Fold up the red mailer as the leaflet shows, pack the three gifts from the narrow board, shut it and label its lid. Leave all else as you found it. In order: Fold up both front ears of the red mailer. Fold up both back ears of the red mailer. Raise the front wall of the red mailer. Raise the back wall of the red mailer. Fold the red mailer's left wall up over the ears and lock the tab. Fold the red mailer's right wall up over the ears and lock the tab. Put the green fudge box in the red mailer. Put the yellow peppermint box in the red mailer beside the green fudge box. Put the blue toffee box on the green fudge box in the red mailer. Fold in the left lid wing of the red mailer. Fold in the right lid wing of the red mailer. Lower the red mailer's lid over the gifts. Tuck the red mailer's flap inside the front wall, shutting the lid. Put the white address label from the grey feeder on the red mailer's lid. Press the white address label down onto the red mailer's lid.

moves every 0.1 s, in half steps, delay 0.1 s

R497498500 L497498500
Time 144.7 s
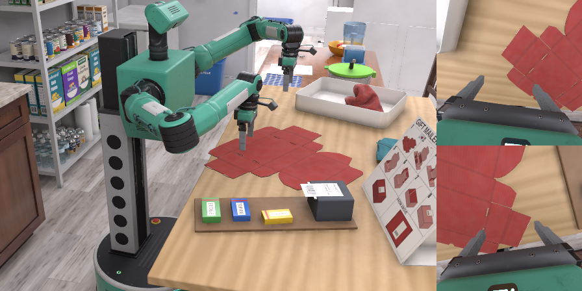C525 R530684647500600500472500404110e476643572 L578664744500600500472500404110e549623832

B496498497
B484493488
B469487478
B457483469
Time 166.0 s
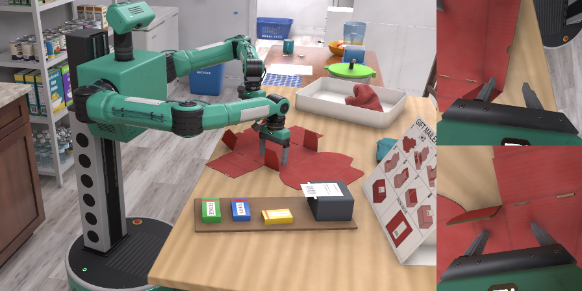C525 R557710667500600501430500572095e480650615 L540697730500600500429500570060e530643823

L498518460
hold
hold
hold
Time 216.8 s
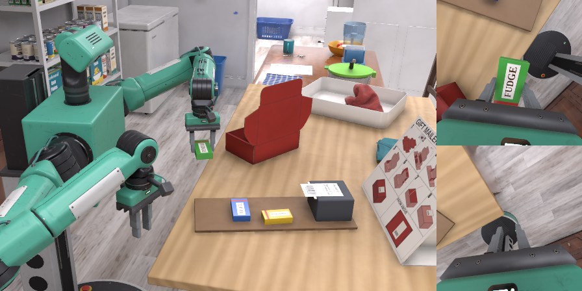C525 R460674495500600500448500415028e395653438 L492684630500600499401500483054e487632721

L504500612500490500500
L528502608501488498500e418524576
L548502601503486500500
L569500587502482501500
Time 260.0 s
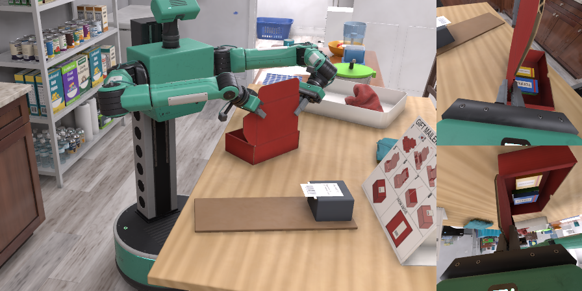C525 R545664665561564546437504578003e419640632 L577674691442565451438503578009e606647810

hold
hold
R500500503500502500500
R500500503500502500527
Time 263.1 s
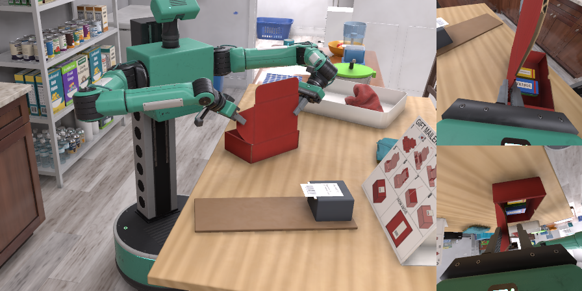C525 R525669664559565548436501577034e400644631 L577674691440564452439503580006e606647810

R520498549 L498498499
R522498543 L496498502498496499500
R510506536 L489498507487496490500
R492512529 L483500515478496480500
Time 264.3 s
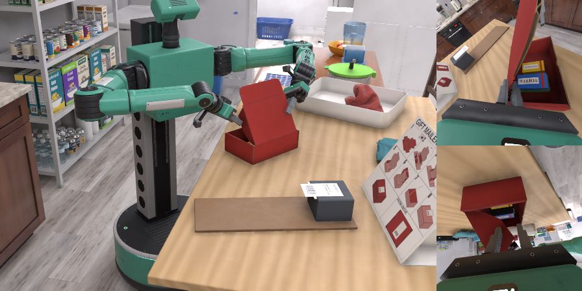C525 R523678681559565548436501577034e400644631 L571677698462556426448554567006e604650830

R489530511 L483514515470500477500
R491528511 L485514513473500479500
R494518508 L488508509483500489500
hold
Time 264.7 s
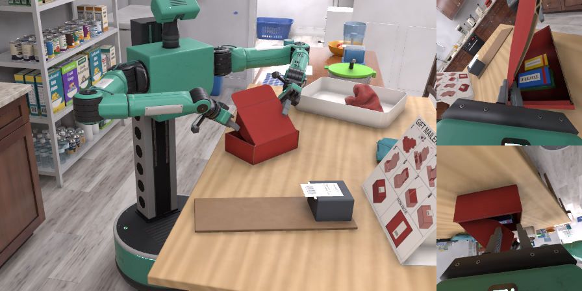C525 R521684683559565548436501577034e399646631 L569680701471545416459574554006e601653838

hold
hold
R494462478498498503503e500480503
R492424455494498511506e501456506
R501404447488498519500e524434508
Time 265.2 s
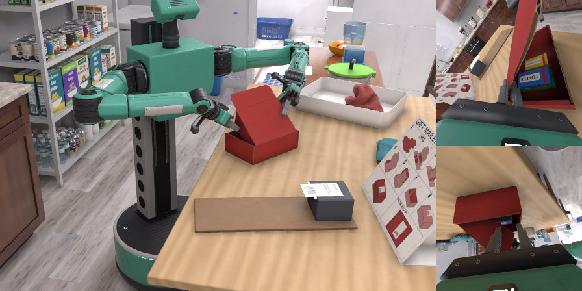C525 R520683682558566548436500577036e398645631 L569680701471545415459574553006e601654839

R512410456484498528504
R518416464481498534500
R521422470481496534504
R524432483480496532500 L499500502498500499500
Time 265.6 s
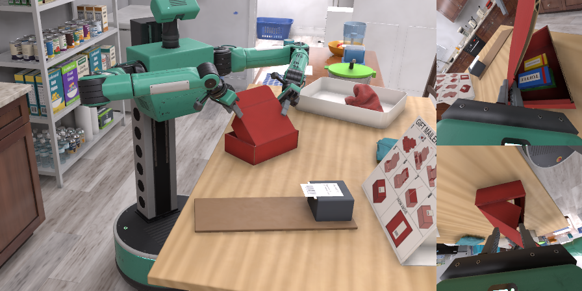C525 R522664672544579542435496576044e406630633 L568680701471545415458574553006e601654839

R528448499480496532504
R537468524479498534500
R545486543479498534504e613440553
R550500562480496532500e619448562
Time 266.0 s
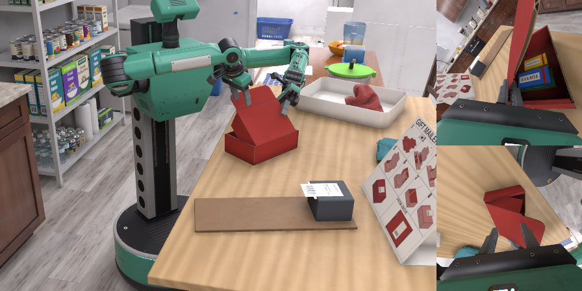C525 R528653671522592531434490575052e425616640 L568680701471545415459574553006e601654839

R555506573480496532504e624460571
R557510577480498532500e628472580
R550510572482498529500e617482581
R530506546488498519500
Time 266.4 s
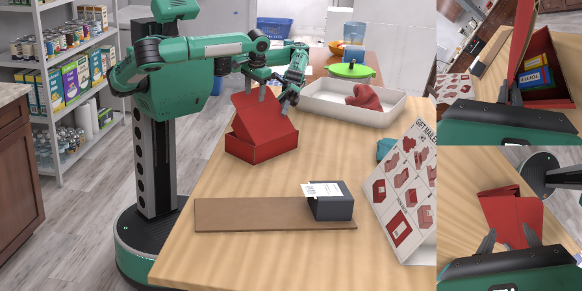C525 R540654686497598518436485575060e451607654 L568680701471544415459574553006e601654839

hold
R496498499
L496498499
hold
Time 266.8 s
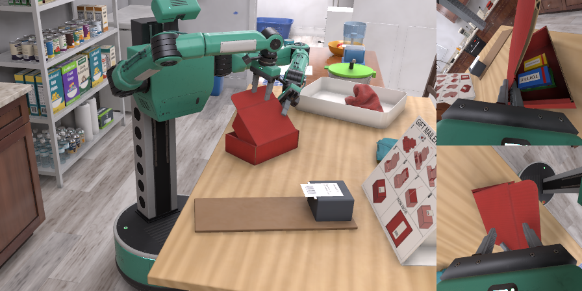C525 R544655691489599513436483575060e460605661 L568680701471544415459574553006e601654839

hold
R487512513500498500500
R477528523500496500505
R474536528495496494500
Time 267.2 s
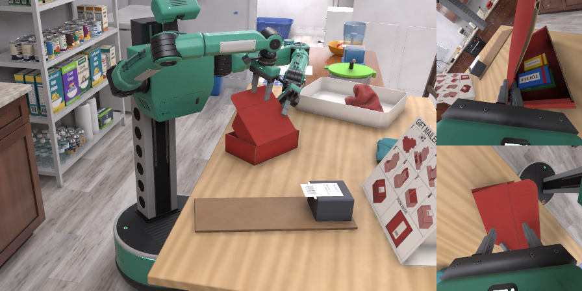C525 R544656692489599513436483575060e459605661 L568680701471544415459574553006e601654839

R476538524490498490507
R483544515484500485500
R492552504481500482500
R505554491479498481500
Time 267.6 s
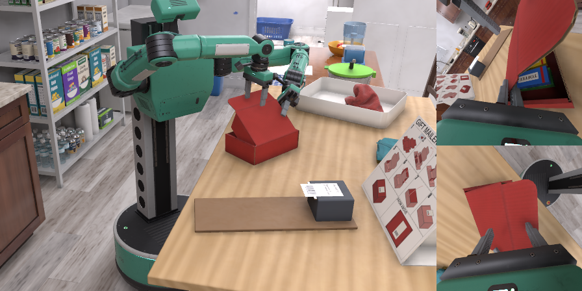C525 R540664697495600506434492575072e456605659 L568681701471545416460574553006e601654839

R512548481478498480500e501492506
R509530485483500486500
R503510492
hold
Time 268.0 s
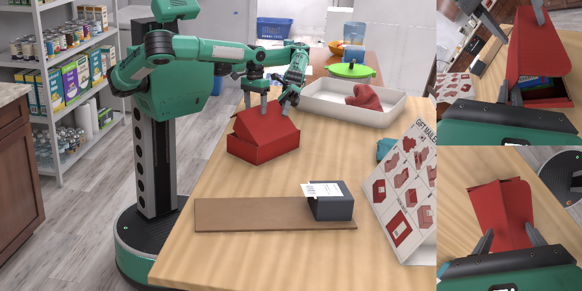C525 R541673695507599493434510574072e454603659 L569681701472545415459574553006e601654839

hold
hold
L501496511499502502517
L511498521499502502540
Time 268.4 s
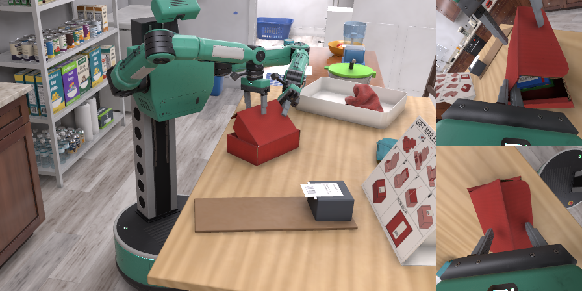C525 R541673695507599492434511574072e455603660 L569681701472545415459574553006e601654839

L518500526
L523504526500500503500
L546504536503500502500
L565504540508502503500
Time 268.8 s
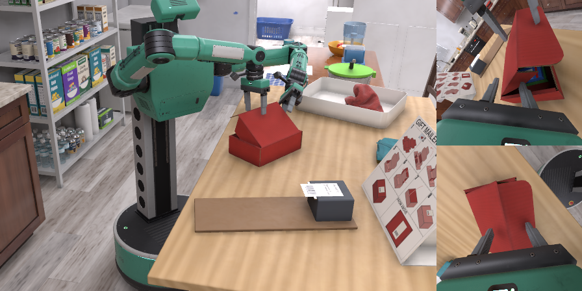C525 R541673695507599492434511574072e455603660 L573681706471544415459574553046e599655845

L564506512515504507500
Re506502502 L554510473524508511500e525492441
L542510446529510515503e536488409
L538508441532510515500e535490400
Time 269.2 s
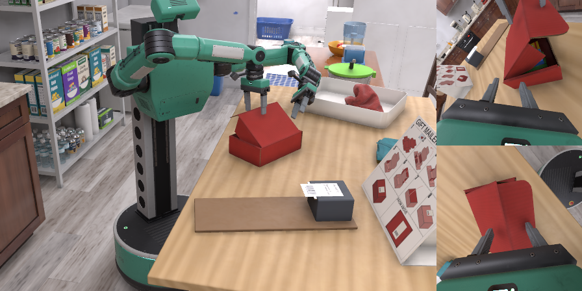C525 R541673695507599491434511574072e455603660 L586683708466551421457566562046e599655844

L534510443532508515500e529490398
L533510445530508513506e524490392
L523512442530508513500e518490389
L508516438530508513509e512492380
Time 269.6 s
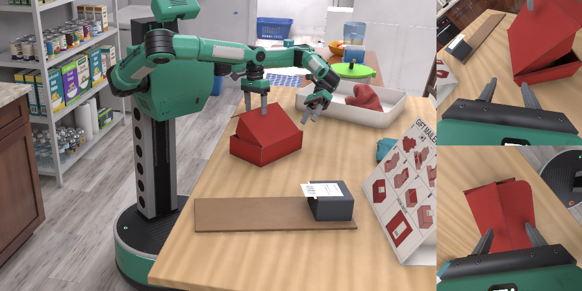C525 R541673695507599491434511574072e455602660 L594685696454563437456545577055e605653823

L489524433530508513500e505494380
L473530431530508513510e497498376
L466532430530510513500e489502375
L461532429529508512506e481508374
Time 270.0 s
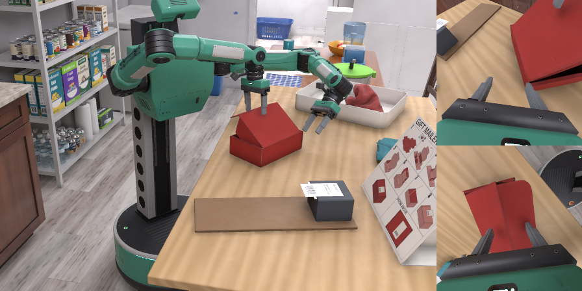C525 R542673695507599491434511574072e455602660 L593690682444569455458522588074e606651798

L452530432524506511500e477508380
L436528435520506510500e471506397
L425524444
L419518455504500501500
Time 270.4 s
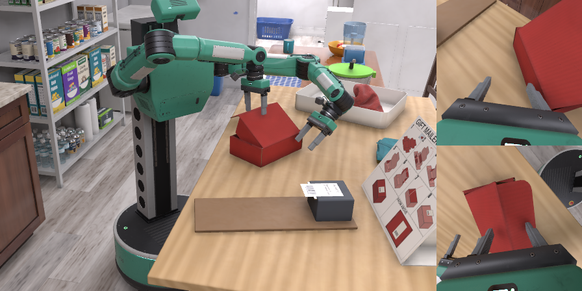C525 R542674695507599492434511574072e455603660 L583697668435570472462501592080e601652775

L435508485
L459502511
L480498520
hold
